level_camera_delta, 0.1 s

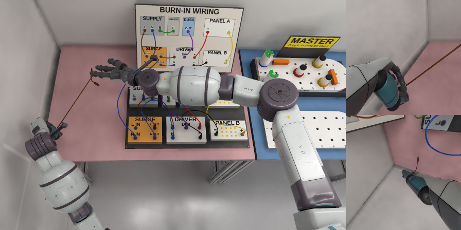R -240 853 635, -82 -42 38, -39 91 17, 35, tips 72 128 91, 37 177 120, 5 190 125. L -443 1125 416, 16 96 22, 81 0 -59, 0, tips 28 -48 134, 30 -67 137, 9 -56 78. Base. Camera 1201, 7 91 41, 100 -7 0

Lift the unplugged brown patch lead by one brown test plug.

R508493512510504494485t500500500i500501499m525487510 L494506493499499500501t499484491i501515490m500500500 B500500500
